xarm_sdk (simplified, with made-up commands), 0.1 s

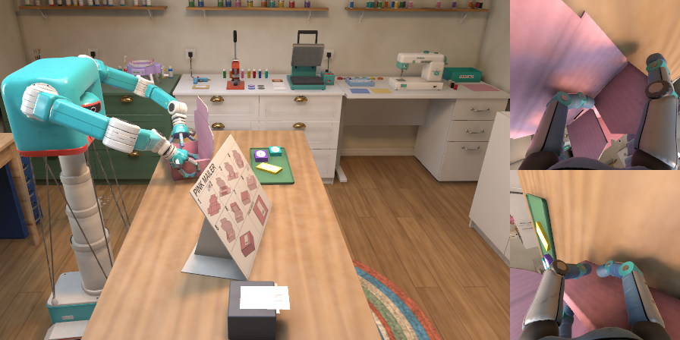R 492 -125 34, 70 14 -70, -60 64 -47, 26, tips 0 -16 120, 12 0 118, 0 24 123, -28 0 124. L 426 113 19, 9 -63 -77, 99 11 3, 126, tips 0 87 115, 10 0 117, 0 -85 117, -85 0 117. Base. Camera 565 -1668 773, 10 90 -43, 99 -10 1
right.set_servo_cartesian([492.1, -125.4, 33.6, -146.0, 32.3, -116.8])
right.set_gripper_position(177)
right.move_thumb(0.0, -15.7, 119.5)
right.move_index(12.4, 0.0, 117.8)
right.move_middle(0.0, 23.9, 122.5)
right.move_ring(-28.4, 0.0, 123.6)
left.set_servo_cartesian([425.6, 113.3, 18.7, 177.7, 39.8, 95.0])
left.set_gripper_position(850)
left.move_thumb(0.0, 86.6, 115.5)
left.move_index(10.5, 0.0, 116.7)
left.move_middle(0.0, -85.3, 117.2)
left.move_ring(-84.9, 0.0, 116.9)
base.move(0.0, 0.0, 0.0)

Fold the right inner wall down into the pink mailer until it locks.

right.set_servo_cartesian([495.4, -132.1, 37.7, -143.5, 31.8, -117.9])
right.set_gripper_position(0)
right.move_thumb(0.0, -15.7, 118.9)
right.move_index(11.4, 0.0, 117.2)
right.move_middle(0.0, 10.9, 116.6)
right.move_ring(-10.7, 0.0, 116.6)
left.set_servo_cartesian([419.0, 111.4, 3.8, 179.7, 40.2, 96.2])
left.move_thumb(0.0, 87.0, 114.7)
left.move_index(30.9, 0.0, 123.8)
left.move_middle(0.0, -85.7, 117.6)
left.move_ring(-85.2, 0.0, 116.7)
base.move(-0.1, 0.0, 0.0)
